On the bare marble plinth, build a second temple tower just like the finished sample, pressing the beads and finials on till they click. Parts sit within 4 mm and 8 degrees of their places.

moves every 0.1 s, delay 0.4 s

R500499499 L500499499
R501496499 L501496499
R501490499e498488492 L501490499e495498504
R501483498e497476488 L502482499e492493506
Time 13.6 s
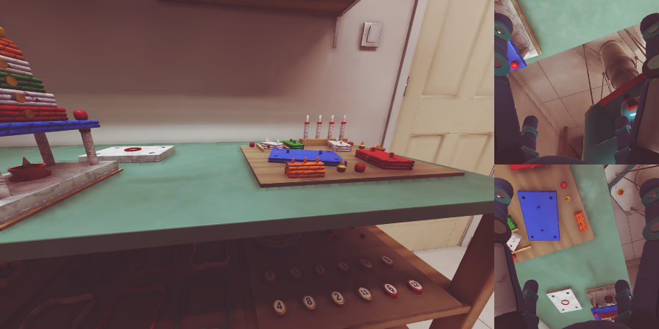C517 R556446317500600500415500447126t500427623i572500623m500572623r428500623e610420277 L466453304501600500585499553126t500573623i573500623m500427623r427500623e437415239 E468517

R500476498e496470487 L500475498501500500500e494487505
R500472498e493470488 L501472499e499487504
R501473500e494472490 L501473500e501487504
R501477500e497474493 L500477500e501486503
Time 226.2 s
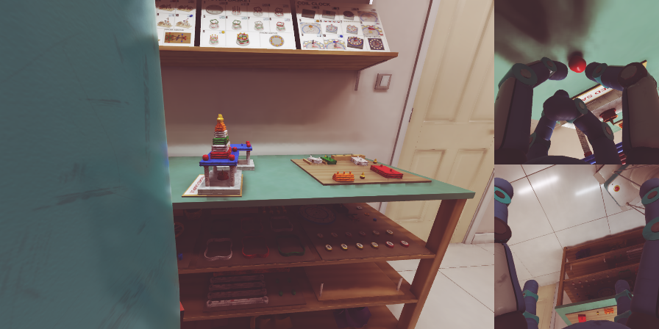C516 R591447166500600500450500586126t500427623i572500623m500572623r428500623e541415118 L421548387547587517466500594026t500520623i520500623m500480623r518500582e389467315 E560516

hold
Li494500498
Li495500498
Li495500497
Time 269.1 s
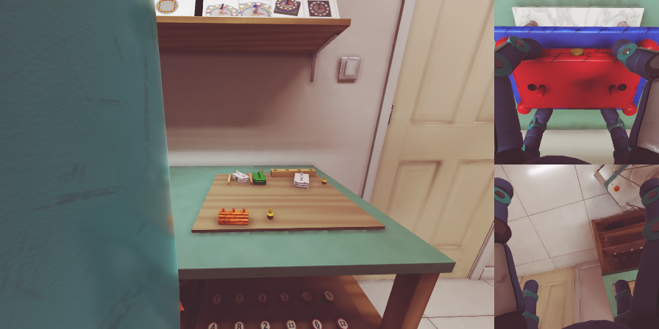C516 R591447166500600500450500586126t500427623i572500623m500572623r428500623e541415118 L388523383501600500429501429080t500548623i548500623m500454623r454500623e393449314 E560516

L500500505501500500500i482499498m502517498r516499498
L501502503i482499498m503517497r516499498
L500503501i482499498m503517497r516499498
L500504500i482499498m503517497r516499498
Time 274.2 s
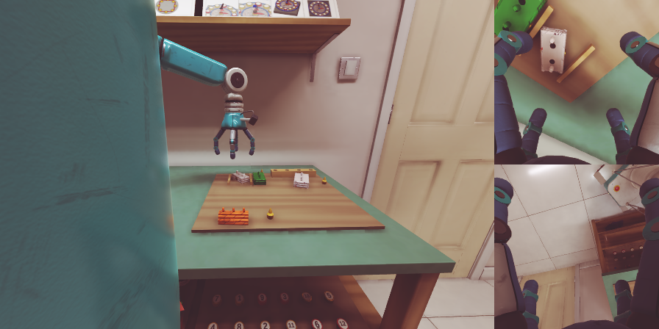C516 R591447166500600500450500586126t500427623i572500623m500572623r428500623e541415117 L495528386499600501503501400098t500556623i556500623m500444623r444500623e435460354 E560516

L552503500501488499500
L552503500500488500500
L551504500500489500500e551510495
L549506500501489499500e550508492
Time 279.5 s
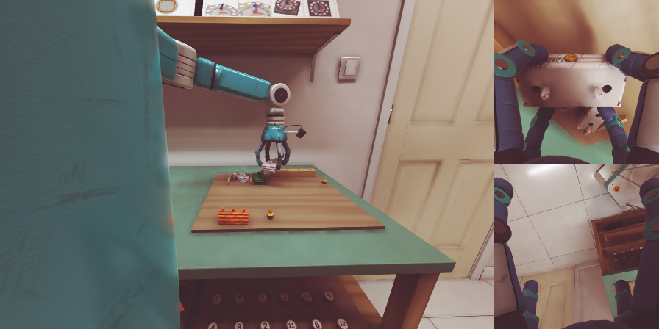C516 R591448166500600500450500586126t500427623i572500623m500572623r428500623e541415118 L520538387500600501523500403070t500542623i541500623m500459623r460500623e454469359 E560516

L448488500499512500500
L447489499500511500500
L447489499500511500500
L448489499499512500500
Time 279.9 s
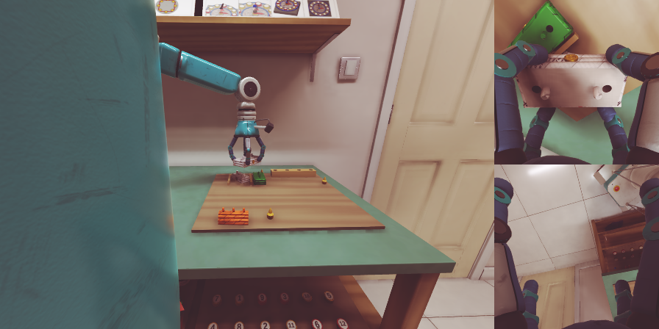C516 R591447166500600500450500586126t500427623i572500623m500572623r428500623e541415118 L497533386501600501506501400070t500542623i541500623m500459623r460500623e435461354 E560516

L448489500499512500500e475484475
L448489500500512500500e476487475
L448488499500512500500e478489475
L448489499500512501500
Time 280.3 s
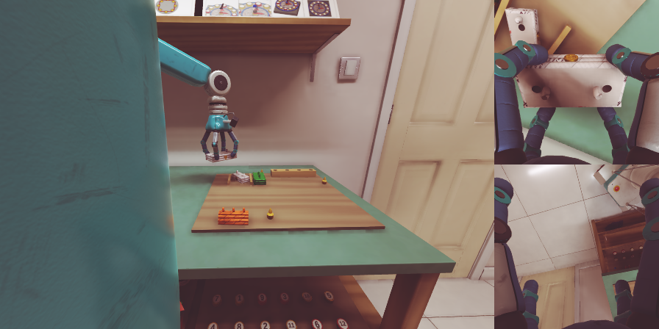C516 R591447166500600500450500586126t500427623i572500623m500572623r428500623e541415118 L472528386501600500487500401070t500542623i541500623m500459623r460500623e417450342 E560516

L449489499500511500500
L448489500500511500500
L448488500500512500500
L448489500499512500500
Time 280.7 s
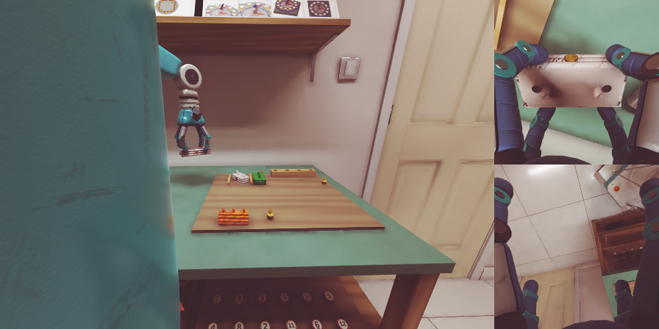C516 R591448166500600500450500586126t500427623i572500623m500572623r428500623e541415118 L452525386501600500471500404070t500542623i541500623m500459623r460500623e409446333 E560516

L448489500500512500500
L448489500500512500500
L449489500500512500500i483501497m501516497r516501497
L449489500500512500500i483501497m501516497r516501497
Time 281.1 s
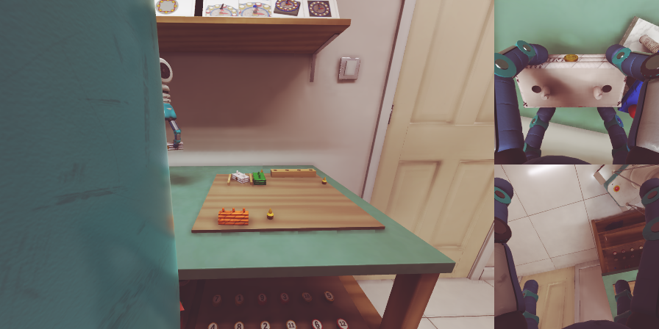C516 R591448166500600500450500586126t500427623i572500623m500572623r428500623e541415118 L429520386500600500455500410070t500542623i541500623m500459623r460500623e403442323 E560516

L450490500500512501500i483501497m501516497r516501497
L455494500500510501500i483501497m501516497r516501497
L470503500500507500500i483501497m501516497r516501497
L485511500500504500500i483501497m501516497r516501497
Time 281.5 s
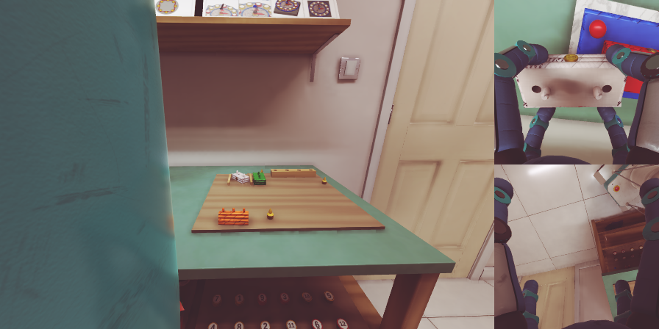C516 R591448166500600500450500586126t500427623i572500623m500572623r428500623e541415118 L404515386500600500439500421070t500542623i541500623m500459623r460500623e397443316 E560516

L495509500i483501497m501516497r516501497
Li483502497m501516497r516502497
L500499500i483502497m501516497r516502497
Li483502497m501516497r516502497
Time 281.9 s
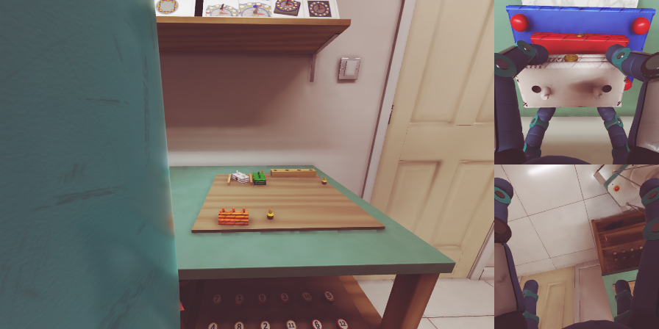C516 R591448166500600500450500586126t500427623i572500623m500572623r428500623e541415118 L388515386500600500429500429070t500542623i541500623m500459623r460500623e396446316 E560516

L500500500500501500500i483502497m501516497r516502497
L501501500501501500500i483502497m501516497r516502497
L501503501502501500500i483502497m501516497r516502497
L501504501501501500500i483502497m501516497r516502497
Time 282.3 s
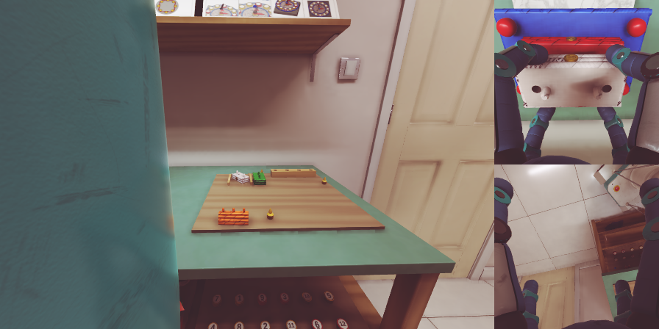C516 R591448166500600500450500586126t500427623i572500623m500572623r428500623e541415118 L387517386500600500429500430070t500542623i541500623m500459623r460500623e396446316 E560516

L501505500i483502497m501516497r516502497
L501505500i483502497m501516497r516502497
L500504500i483502497m501516497r516502497
L500504500i483502497m501516497r516502497
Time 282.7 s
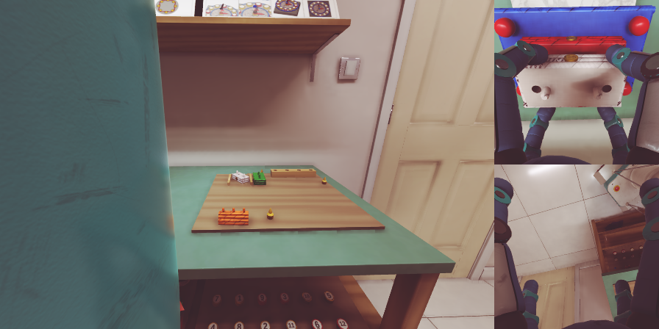C516 R591448166500600500450500586126t500427623i572500623m500572623r428500623e541415118 L388518386500600501428501431070t500542623i541500623m500459623r460500623e396447316 E560516

L500505500i483502497m501516497r516502497
L500505500i483502497m501516497r516502497
L500504500i483502497m501516497r516502497
L500504499i483502497m501516497r516502497
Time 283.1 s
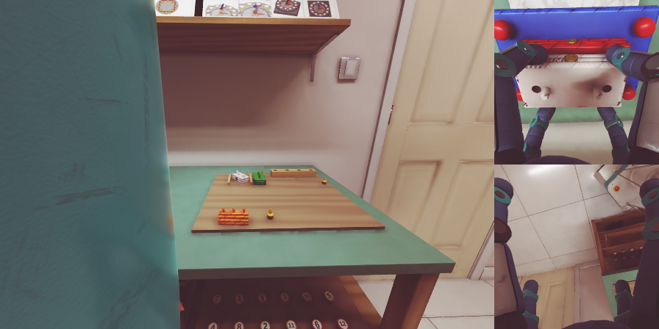C516 R591448166500600500450500586126t500427623i572500623m500572623r428500623e541415118 L388521386500600501427500431070t500542623i541500623m500459623r460500623e396447317 E560516

L500504499i483502497m501516497r516502497
Li483502497m502516497r516502497
L499499501i483502497m502516497r516502497
Li483502497m502516497r516502497
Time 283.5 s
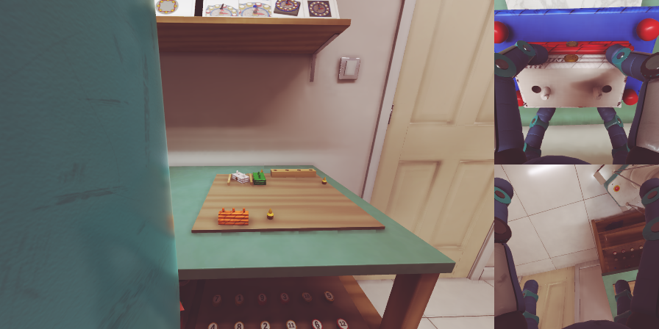C516 R591448166500600500450500586126t500427623i572500623m500572623r428500623e541415118 L388523386500600501427501431070t500542623i541500623m500459623r460500623e395448317 E560516

L500500500i483502497m502516497r516502497
Li483502497m502516497r516502497
Li483502497m502516497r516502497
Li483502497m502516497r516502497
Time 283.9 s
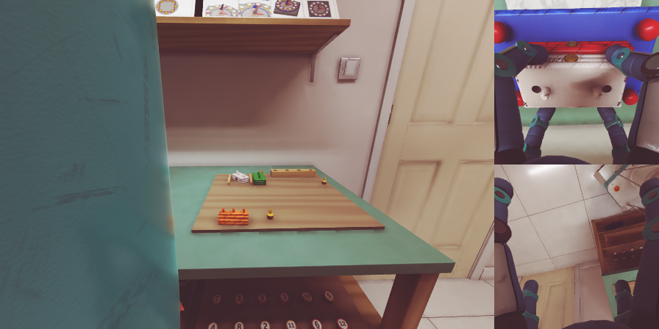C516 R591448166500600500450500586126t500427623i572500623m500572623r428500623e541415117 L388523386500600501427500431070t500542623i541500623m500459623r460500623e396448317 E560516

Lt500494499i491501499m501508499r508501499
L500499499t500499500i499500500m500501500r501500500
Lt500502500i501500500m500499500r499500500
L499499500t500503500i503500500m500498500r498500500
Lt500504500i504500500m500497500r497500500
L500499500t500507500i507500500m500492500r492500500
L500497500i507500500m500492500r491500500
L500493500t500503500i504500500m500495500r494500500
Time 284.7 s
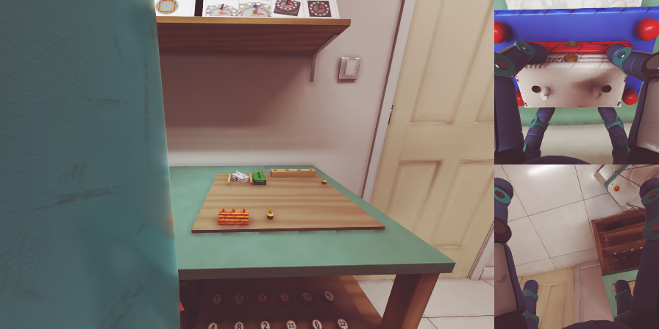C516 R591448166500600500450500586126t500427623i572500623m500572623r428500623e541415118 L388523386500600501427500431073t500544623i543500623m500457623r458500623e396448317 E560516

L502486500500501500500r498500500
L507479500500503500500t500499500
L519478501500507500500
L536485502500512500500
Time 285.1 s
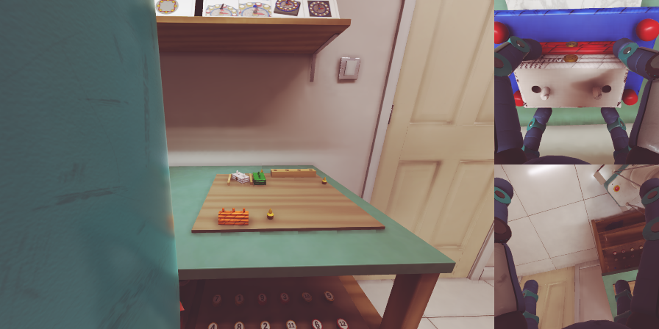C516 R591448166500600500450500586126t500427623i572500623m500572623r428500623e541415118 L388522386500600501427500431087t500551623i550500623m500450623r451500623e396448317 E560516

L547493502500516500500
L551498502500518500500
L552499503500518500500
L552500503500518500500
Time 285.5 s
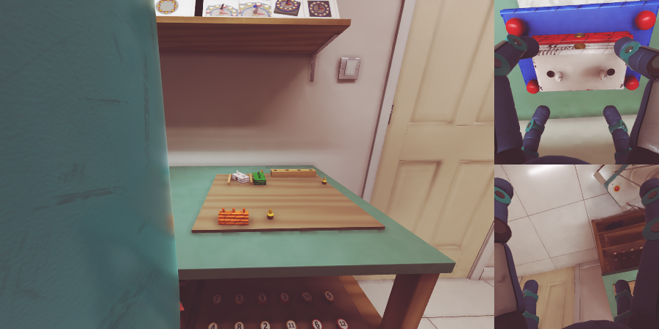C516 R591448166500600500450500586126t500427623i572500623m500572623r428500623e541415118 L394514386500600501422501437087t500550623i550500623m500450623r450500623e396445316 E560516

L552502503500518500500
L552503502500517499500
L551504502500517499500
L551504503500518500500
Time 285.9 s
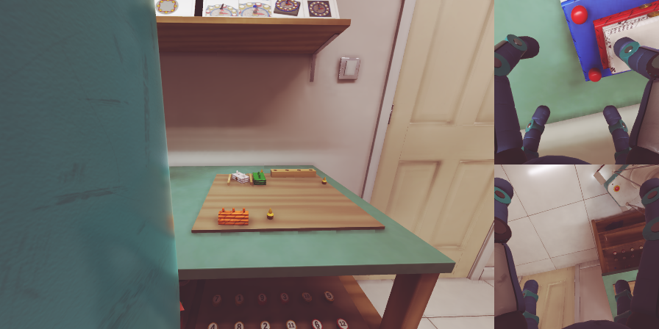C516 R591448166500600500450500586126t500427623i572500623m500572623r428500623e541415118 L416514388500600501409500459087t500550623i550500623m500450623r450500623e399444320 E560516

L551505503500518500500
L551507503500518500500
L551508502500518500500
L551509502500518499500
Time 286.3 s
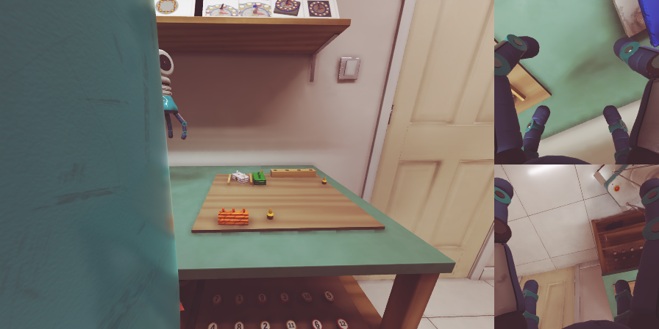C516 R591448166500600500450500586126t500427623i572500623m500572623r428500623e541415118 L438516389500600501401500484087t500550623i550500623m500450623r450500623e405446329 E560516

L551509502500517499500
L550510503500517500500
L550511503500518500500
L550513503500518500500
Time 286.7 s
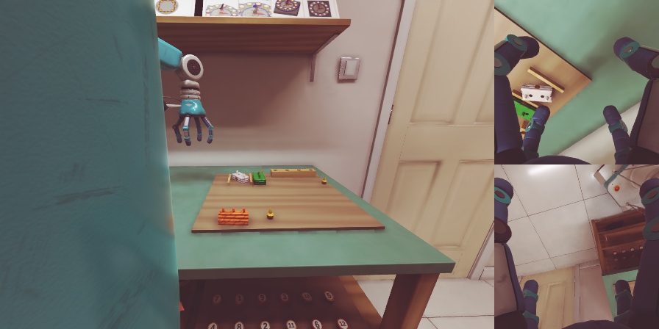C516 R591448166500600500450500586126t500427623i572500623m500572623r428500623e541415117 L461519390500600501401500511087t500550623i550500623m500450623r450500623e414450340 E560516

L550513503500518499500
L549514502500518499500
L547515502500517500500e539514515
L544516502501516500500e541513513
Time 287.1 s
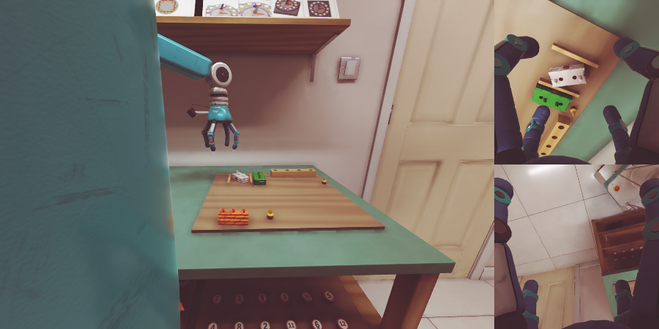C516 R591448166500600500450500586126t500427623i572500623m500572623r428500623e541415117 L482525391500600500407500537087t500550623i550500623m500450623r450500623e428456350 E560516

L535516502501513500500
L519518501500508500500
L506514500500504499500
L500506500
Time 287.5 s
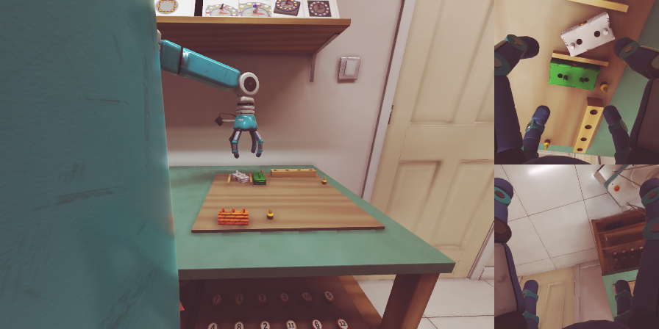C516 R591448166500600500450500586126t500427623i572500623m500572623r428500623e541415117 L501531392500600499418500557087t500550623i550500623m500450623r450500623e441462356 E560516

hold
hold
hold
Lt500495500i495500500m500505500r505500500
